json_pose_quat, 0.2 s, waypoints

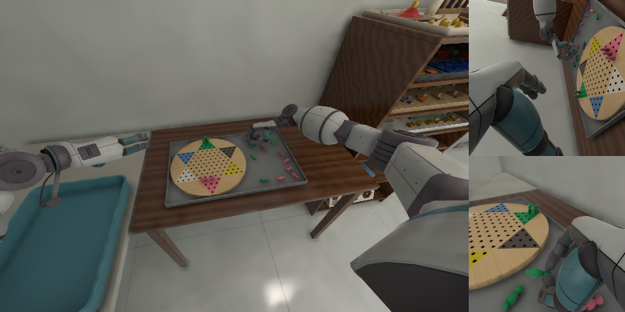R 762 -429 40, -20 49 -85, 89 46 6, 0, tips 24 43 133, 27 71 136, 8 55 88. L 732 112 266, 72 -24 -66, 12 97 -22, 119, tips 21 14 152, 30 -130 154, 6 -130 154. Base. Camera 190 -36 683, 62 -30 -73, -44 -90 0
{"right": {"position": [0.762, -0.429, 0.040], "rotation": [0.220, -0.492, -0.826, -0.167], "gripper": 0.000, "thumb": [0.024, 0.043, 0.133], "index": [0.027, 0.071, 0.136], "middle": [0.008, 0.055, 0.088]}, "left": {"position": [0.732, 0.112, 0.266], "rotation": [0.395, 0.013, 0.910, -0.124], "gripper": 0.119, "thumb": [0.021, 0.014, 0.152], "index": [0.030, -0.130, 0.154], "middle": [0.006, -0.130, 0.154]}, "base": [0.000, 0.000, 0.000]}

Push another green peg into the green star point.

{"right": {"position": [0.772, -0.410, 0.095], "rotation": [0.196, -0.519, -0.811, -0.186], "thumb": [0.025, 0.051, 0.130], "index": [0.028, 0.063, 0.132], "middle": [0.009, 0.055, 0.084]}, "left": {"position": [0.730, 0.112, 0.266], "thumb": [0.021, 0.013, 0.152]}}
